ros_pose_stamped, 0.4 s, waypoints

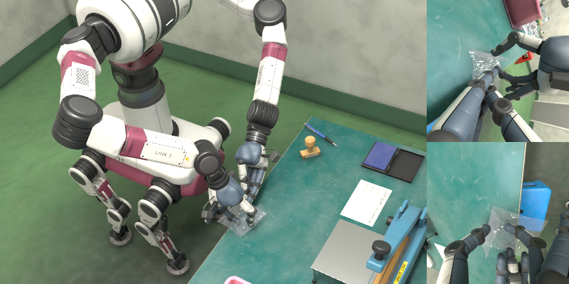R 631 -323 22, 33 6 -94, -94 -4 -34, 24, tips 0 -22 145, 23 102 129, 0 19 146, -23 102 129. L 593 -263 44, 15 -84 -53, -43 -54 72, 0, tips 0 -20 143, 23 -9 155, 0 -32 158, -23 -10 155. Camera 1226 -1113 1268, -46 56 -69, 83 54 -12
right_pose: {position: {x: 0.6308, y: -0.3226, z: 0.0222}, orientation: {x: -0.715, y: 0.678, z: -0.101, w: 0.140}}
right_gripper: {position: 0.0236}
right_thumb: {thumb_x: 0.0000, thumb_y: -0.0225, thumb_z: 0.1449}
right_index: {index_x: 0.0230, index_y: 0.1022, index_z: 0.1292}
right_middle: {middle_x: 0.0000, middle_y: 0.0189, middle_z: 0.1459}
right_ring: {ring_x: -0.0230, ring_y: 0.1022, ring_z: 0.1293}
left_pose: {position: {x: 0.5933, y: -0.2630, z: 0.0439}, orientation: {x: 0.859, y: -0.160, z: 0.173, w: 0.454}}
left_gripper: {position: 0.0000}
left_thumb: {thumb_x: 0.0000, thumb_y: -0.0200, thumb_z: 0.1434}
left_index: {index_x: 0.0230, index_y: -0.0088, index_z: 0.1553}
left_middle: {middle_x: 0.0000, middle_y: -0.0322, middle_z: 0.1579}
left_ring: {ring_x: -0.0230, ring_y: -0.0095, ring_z: 0.1551}

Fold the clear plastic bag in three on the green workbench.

right_pose: {position: {x: 0.6283, y: -0.3221, z: 0.0181}, orientation: {x: -0.728, y: 0.661, z: -0.102, w: 0.147}}
right_gripper: {position: 0.0047}
right_thumb: {thumb_x: 0.0000, thumb_y: -0.0138, thumb_z: 0.1428}
right_index: {index_x: 0.0230, index_y: 0.0935, index_z: 0.1370}
right_middle: {middle_x: 0.0000, middle_y: 0.0079, middle_z: 0.1435}
right_ring: {ring_x: -0.0230, ring_y: 0.0926, ring_z: 0.1373}
left_pose: {position: {x: 0.5935, y: -0.2626, z: 0.0409}, orientation: {x: 0.861, y: -0.155, z: 0.167, w: 0.454}}
left_thumb: {thumb_x: 0.0000, thumb_y: -0.0369, thumb_z: 0.1316}
left_index: {index_x: 0.0230, index_y: -0.0090, index_z: 0.1554}
left_middle: {middle_x: 0.0000, middle_y: -0.0102, middle_z: 0.1559}
left_ring: {ring_x: -0.0230, ring_y: -0.0090, ring_z: 0.1554}
